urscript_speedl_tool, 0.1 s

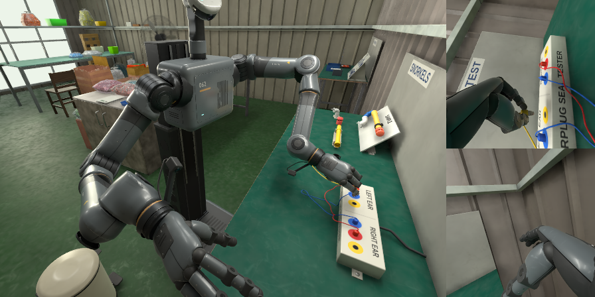R 21 317 180, 85 52 -3, 16 -32 -93, 96, tips 17 -13 122, 29 106 123, 6 107 125, -18 107 121. L 421 455 507, 78 62 -8, -20 37 91, 1, tips 17 -33 123, 24 -57 125, 6 -44 67, -13 -41 60. Base. Camera 559, 0 51 86, 100 0 0

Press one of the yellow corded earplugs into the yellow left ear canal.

speedl(in_tool([0.000, 0.000, 0.000, 0.00, 0.00, 0.00]), a=5) # right
rq_move(0) # right
set_thumb([0.000, 0.000, 0.000]) # right
set_index([0.000, 0.000, 0.000]) # right
set_middle([0.000, 0.000, 0.000]) # right
set_ring([0.000, 0.000, 0.000]) # right
speedl(in_tool([0.000, 0.000, 0.000, 0.00, 0.00, 0.00]), a=5) # left
rq_move(255) # left
set_thumb([0.000, 0.000, 0.000]) # left
set_index([0.000, 0.000, 0.000]) # left
set_middle([0.000, 0.000, 0.000]) # left
set_ring([0.000, 0.000, 0.000]) # left
set_base([0.000, 0.000, 0.00])
